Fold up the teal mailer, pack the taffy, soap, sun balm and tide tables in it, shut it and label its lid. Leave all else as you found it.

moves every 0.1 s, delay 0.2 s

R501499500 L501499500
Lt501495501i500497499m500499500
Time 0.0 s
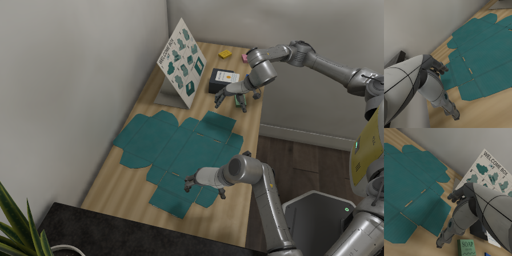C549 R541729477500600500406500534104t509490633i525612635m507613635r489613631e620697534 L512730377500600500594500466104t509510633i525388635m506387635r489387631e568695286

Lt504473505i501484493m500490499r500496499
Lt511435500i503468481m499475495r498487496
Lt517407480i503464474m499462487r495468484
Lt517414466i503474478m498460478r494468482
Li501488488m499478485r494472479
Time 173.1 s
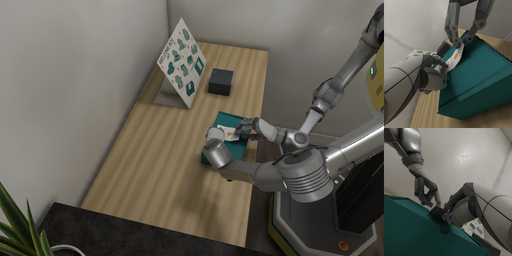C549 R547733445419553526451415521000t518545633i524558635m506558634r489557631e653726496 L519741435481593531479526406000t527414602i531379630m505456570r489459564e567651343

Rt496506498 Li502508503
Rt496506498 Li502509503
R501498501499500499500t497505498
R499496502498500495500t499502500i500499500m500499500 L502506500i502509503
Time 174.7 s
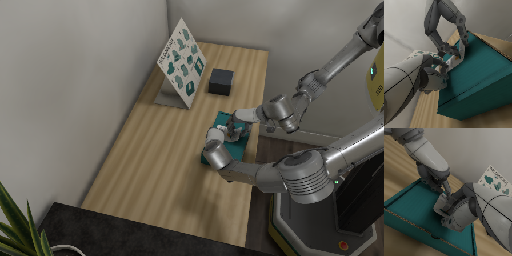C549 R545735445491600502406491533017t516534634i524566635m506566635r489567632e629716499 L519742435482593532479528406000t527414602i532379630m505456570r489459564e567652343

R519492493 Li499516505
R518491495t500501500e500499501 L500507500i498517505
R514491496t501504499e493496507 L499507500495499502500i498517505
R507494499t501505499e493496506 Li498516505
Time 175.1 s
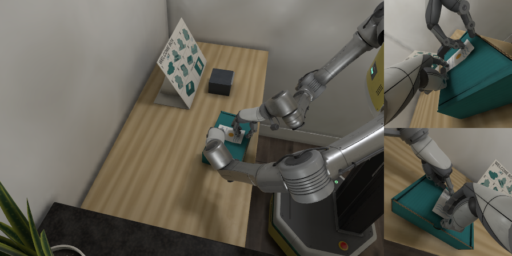C549 R553731442496600501406496533020t515530635i524566635m506566635r488567631e630716498 L520741435481593532479528406000t527414602i534379630m505456570r489459564e567652343

Li497517505
R501499500 Li496518505
Li496519505
Li496519506
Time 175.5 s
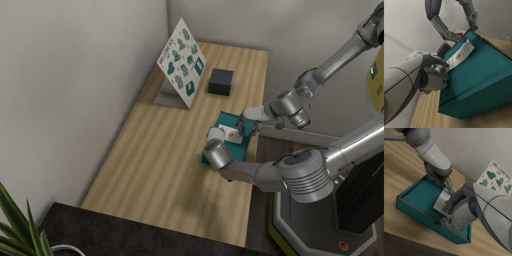C549 R554731442496600501406496533016t516534634i524566635m506566635r488567631e628715499 L520741435481593532478528406000t527414602i533379630m505456570r489459564e567652343

Li496520506
R499500501
Li496521506
hold
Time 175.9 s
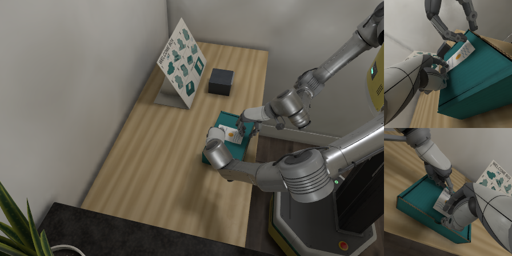C549 R554731442496600501406496533016t516534634i524566635m506566635r488567631e628715499 L520741435481593532478528406000t527414602i532379630m505456570r489459564e567652343

Li496522506
R500500500
Li496523506
Rt499496500i500505500m500505500r500504500 L499501499
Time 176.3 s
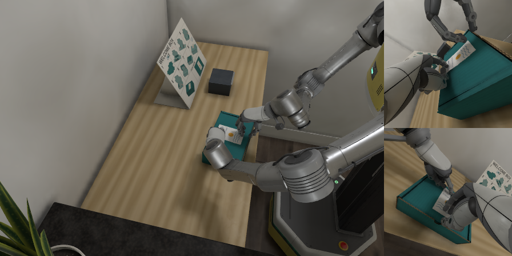C549 R554731442496600501406496533016t516534634i524566635m506566635r488567631e628715499 L520741435481593532478528406000t527414602i532379630m505456570r489459564e567652343

Rt499492500i500509500m500509500r500508500 L501490499495500501500i495524506
R494496504496500494500t498490500i500511500m500511500r500511500 L500484490496501501500
R483490508489501485500t498489500i500511500m500511500r500511500e481487499 L496483477497501502500i498517503
R475488512488502484500t499492500i500508500m500508500r500508500e469477511 L496487464i501496499
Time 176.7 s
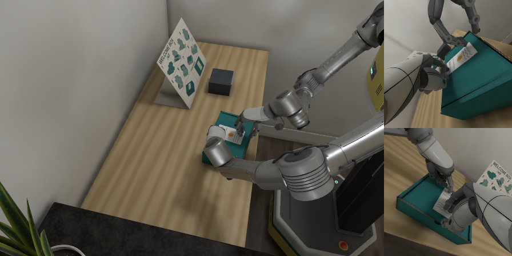C549 R552730443503600496406504534034t514526634i524576635m506576635r488577631e627714499 L520737432481594530477525406000t527414602i527401636m505456570r489459564e567647342

R470491517r500505500e466473525 L498495456i503482496
R469497519e470473530 L501505463i503484496
R469503517t500499500e473473527 L501511480i503487497
R475508512e479477521 L501514494i502493498
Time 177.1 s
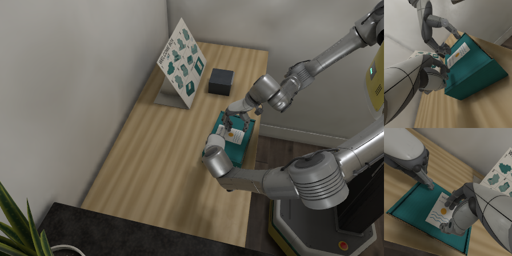C549 R539728449514598488408518534046t514520634i524582635m506582635r488583631e614704507 L518737416480594529476524406000t527415602i530387633m505456570r489459564e571643333

R486513507499500500500e487484516 L502516500
R496515504e495492510 L502511501i500498499
R501513502e501499504 L502506500
R509509497e504504501
